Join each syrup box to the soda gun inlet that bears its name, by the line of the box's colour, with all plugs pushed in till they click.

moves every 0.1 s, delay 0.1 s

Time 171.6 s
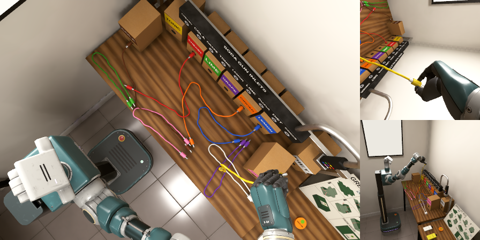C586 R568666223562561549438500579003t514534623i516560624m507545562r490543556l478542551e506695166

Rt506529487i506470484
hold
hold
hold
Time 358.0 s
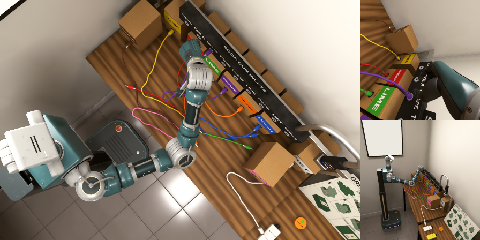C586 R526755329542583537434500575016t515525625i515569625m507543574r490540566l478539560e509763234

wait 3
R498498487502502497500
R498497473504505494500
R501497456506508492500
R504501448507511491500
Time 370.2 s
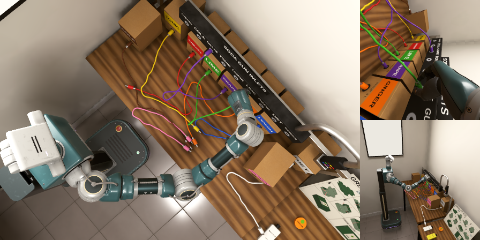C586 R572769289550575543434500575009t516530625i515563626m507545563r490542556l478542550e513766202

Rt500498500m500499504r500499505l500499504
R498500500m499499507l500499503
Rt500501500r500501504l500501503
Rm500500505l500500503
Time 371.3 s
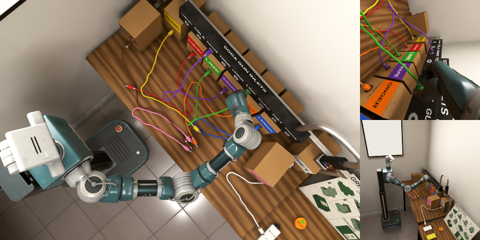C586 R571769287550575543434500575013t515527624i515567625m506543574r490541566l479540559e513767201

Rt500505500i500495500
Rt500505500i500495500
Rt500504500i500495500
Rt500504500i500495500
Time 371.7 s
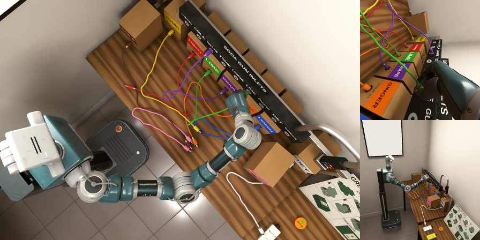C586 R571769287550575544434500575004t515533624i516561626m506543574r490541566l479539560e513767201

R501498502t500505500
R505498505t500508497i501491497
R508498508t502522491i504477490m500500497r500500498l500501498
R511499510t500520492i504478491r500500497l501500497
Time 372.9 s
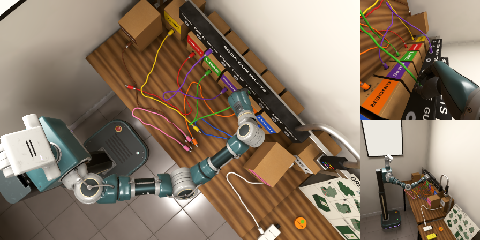C586 R572768288548576543433500574000t518537624i516557625m506543569r490541561l479540556e514764207

hold
R504500502t499507498i501493498
R496500496t499500500i499500500
R495500496t500499500i500501500
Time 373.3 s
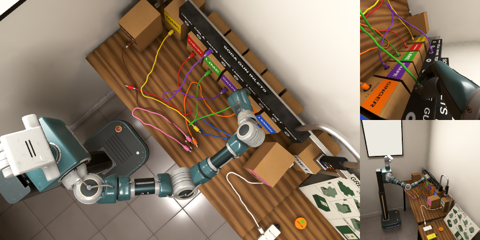C586 R572768288549576543434501575000t518536624i516557625m506543569r490541561l479540556e514765204

R495498498t501498500i500502500
R494490499t501498500i500502500
R491481498t500497500i499503500
R484473497t499492500i499509500m500500502r500500502l500500501
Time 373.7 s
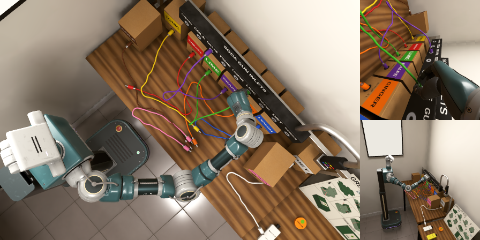C586 R571766288550575543434500575003t518533624i516559625m506543569r490541561l479540556e514765202

R478472498t498493500r500499503l500500502e502491493
R479477499t498495500m500500502r500499503
R484485500t498498500m500500502r500500502l500500502
R491493501m500500502r500500502
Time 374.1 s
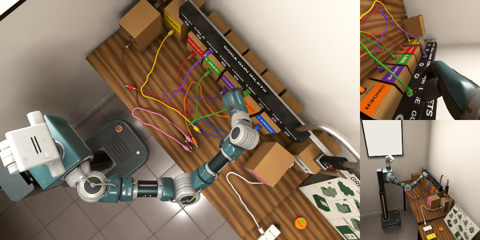C586 R565757287550575544434500575014t517526624i515567625m506543571r490540564l478540557e514763200

Rm500500502
R497499500m500500502l500499501
R497499500
hold
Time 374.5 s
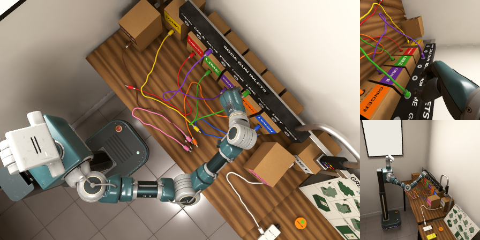C586 R563756287550575544434500575015t516526624i515568625m506543573r490540566l478540559e514762199

hold
Rl501500500
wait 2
R495497489501504499500t500503500i500498500
R490496476502508498500t501514496i502486496m500500498r500500498l500500499
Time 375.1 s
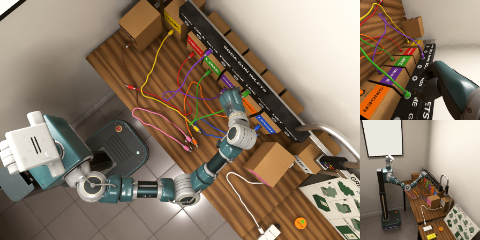C586 R563756287550575544434500575015t516526624i515568625m506543574r490540566l479539559e514762199

R487497462503513496500t500503499i500497499m500501500r499500500l500500501
R485501457503516496500t501514496i502487496m500500498r500500498l500500499
R487508460503519498500t499493502i499507502m500500501r500500501l500500501
R490516466502520499500t500503500i500496500m500500499r500500499l500500499
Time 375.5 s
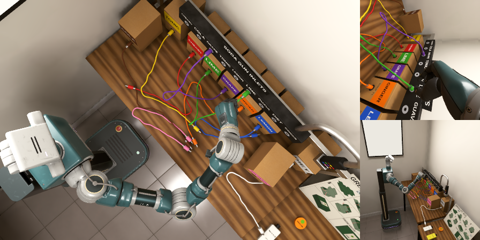C586 R559755274560571537447500585003t516534622i516560623m507543573r490540565l479539559e510766183

R493523472502520501500t499490503i498509503m500500502r500500501l500500501
R496527475502520501500
R497528476502520501500t499494501i499506501
R497529475501519501500
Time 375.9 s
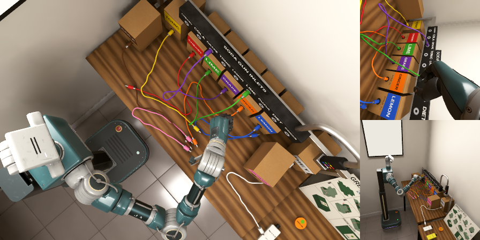C586 R557764260569570519476497597011t515528624i515565626m507543574r490540566l478539560e500766161

R496529475501519501500
R497529476502520501500
R497528477502520501500
R497528477502520501500
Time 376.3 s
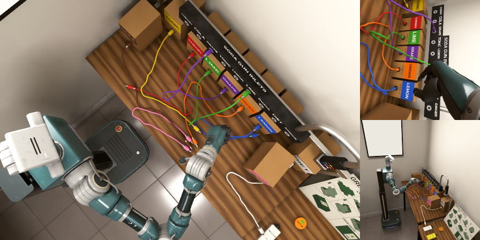C586 R556774250571570504499495600012t515527624i515566625m507543575r490540566l478539560e494762152

R497528476502520501500
R496529476502520500500
R495533480502520500500e488525497
R493539485503520500500
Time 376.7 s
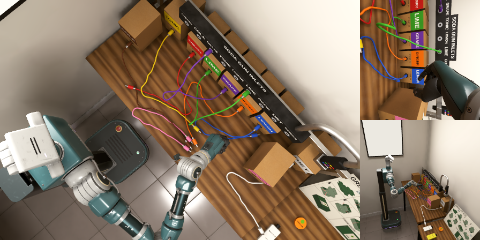C586 R555786240569571487526491596012t515527624i515566625m507543575r490540566l478539560e489761146

R491546495503518499500
R487550505503516498500
R484552514503513498500
R481549521502511498500
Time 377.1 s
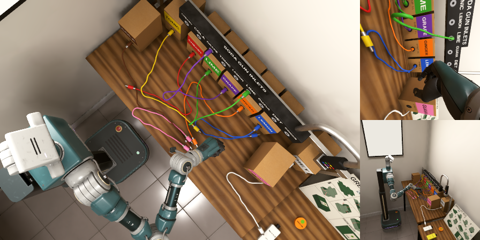C586 R552804236565571474549487586012t515527624i515566625m507543575r490540566l478539560e483781150

R477541528502507498500
R471531536501505498500
R469519540
R469509540
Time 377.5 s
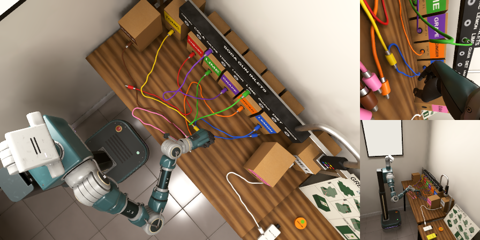C586 R541822248563571468559483579012t515527624i515566625m507543575r490540566l478539560e475806169

R475504532
R482503522
R491501511
hold
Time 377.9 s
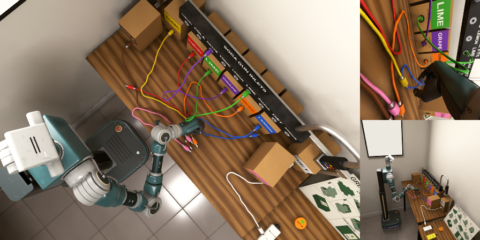C586 R533824260563570468559483579012t515527624i515566625m507543575r490540566l478539560e473811177

R499499500
hold
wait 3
R495509501500502500500
R492519501500504500500
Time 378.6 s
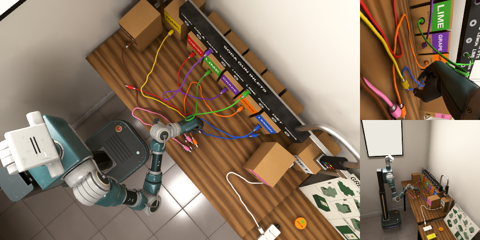C586 R533824260563571468559483579012t515527624i515566625m507543575r490540566l478539560e472812178

R492524502500504500500
R495519501500503500500
R498511500
R498504500
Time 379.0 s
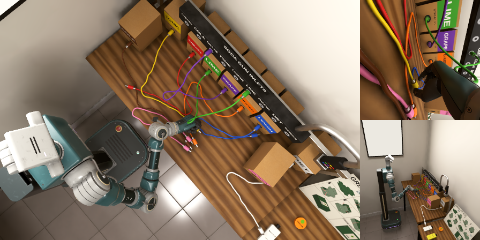C586 R530833261561571464563483576012t515527624i515566625m507543575r490540566l478539560e468815180

hold
R499501500
Rt502499501
R499500500
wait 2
Rt502503500i500498500
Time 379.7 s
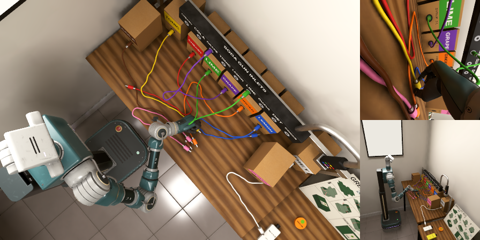C586 R530833261561571464563483576012t514528625i515566625m507543575r490540566l478539560e468815180

Rt501506500i500495500
hold
Rt501506500i500495500
Rt502502500i500499500
Rt503514495i502486495m500500498r500500499l501500499
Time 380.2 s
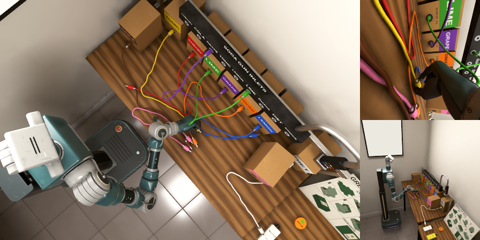C586 R530834261561571464563483576006t513532625i515562626m507543575r490540566l478539560e468815180

Rt505527489i505474489m500500497r500500497l501500497
Rt505532486i506470486m500500497
Rt503524491i504477491m500500497r500500497l501500497
Rt503517494i503484494m500500497r500500497l501500497
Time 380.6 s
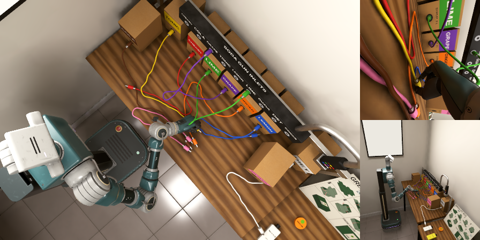C586 R530834261561571464563483576003t514534624i516560625m507543572r490540563l479539557e468815180

R499498500m500500497
R498489496500498500500m500500497r500500497l500500498e506493492
R498479488499496500500m500500497l500500498e510487482
R498477471497491500500m500500497r500501497l500500498e512474458
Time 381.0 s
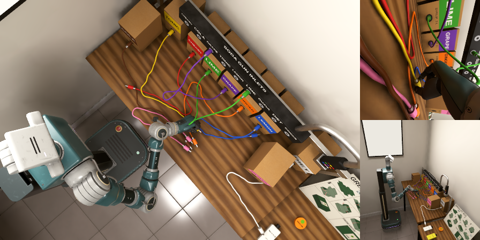C586 R530832260561571465563483576003t514534624i516561625m507544568r490540560l479539554e469814179

R497481457495485501500
R497483454494482501500t503519493i503481493m500500497l500501499
R496483462495481501500t503523491i503478491r499501499l500501499
R496481475496481501500t504526489i504475489m500501498l500501499
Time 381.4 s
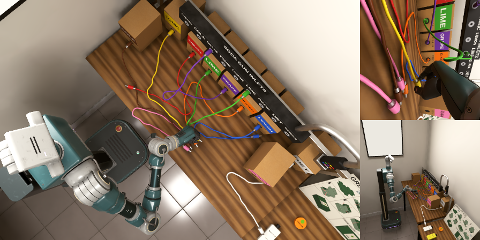C586 R530823244567569474545489589003t514534624i516561625m507544565r490541558l479540552e474792152

R497479484497481500500t502519493i503482493m500501498r500501498l500501499
R498480492497484500500t502517494i503483494r500501499
R498484495498487500500t502519494i503481493l500501499
R498486497499489500500t502517494i503483494r500501499e510448489
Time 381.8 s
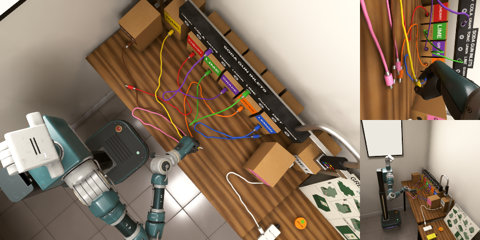C586 R529816239572569488522494597004t515534624i515561625m507545562r490542556l478541551e480766140

R498487498499489501500e502461490
R497486499498488501500e491482489
R498484497498487500500e480499486
R498482496498486499500e476505485
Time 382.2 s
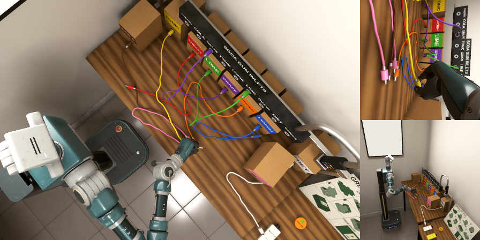C586 R528810239572570499505496600004t515534624i516561625m507545562r490543555l478542550e478756136

R498478495498483499500e476501485
R498474496498481500500e480498488
R497470499498480500500e486496491
R495465506499480499500t500516495i503482494e495499498
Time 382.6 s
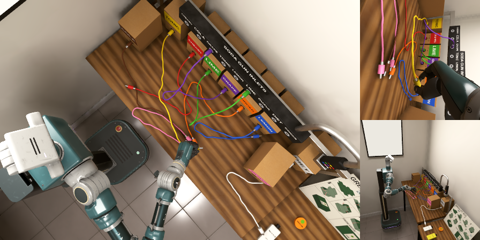C586 R528803237571570512485499599004t515534624i516561626m507545562r490543555l478542550e472756132

R490458516499481499500t500517494i504480493e506503504
R487453525500484499500t500521492i504476490e517504511
R485452530500486500500t501524490i504472487e526497516
R485453531500488500500t502527488i505469485
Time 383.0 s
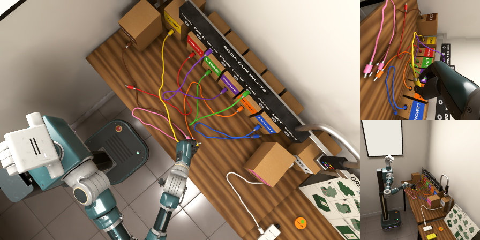C586 R524784245566569530459500591003t515535624i516562626m507545562r490543555l478542550e476756135

R486453531500489500500t503531486i506467483
R485453532500489500500t504533484i507464481
R486452532500489500500
R487454533500489500500t504533484
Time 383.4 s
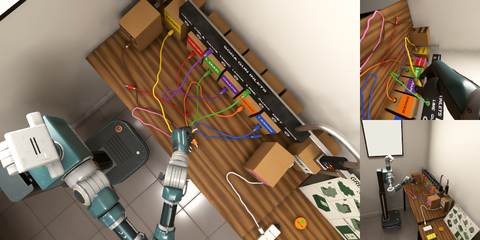C586 R519768256561569538447500585003t514535624i516561626m507545562r490543555l478542550e486746140

R492459538500490500500
R498467544500492500500e522452535
R508480550500495500500e522457542
R515491553e521465546
